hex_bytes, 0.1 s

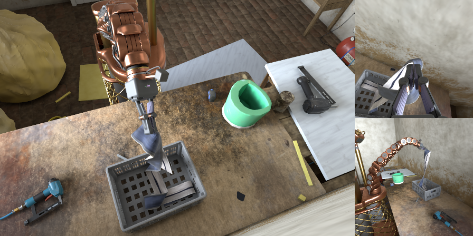R -48 543 278, 23 47 -85, -72 -51 -48, 2. Camera 1236, 4 87 50, 100 -4 0

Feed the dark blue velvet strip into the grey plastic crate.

8057FD8057F37FF804FFF
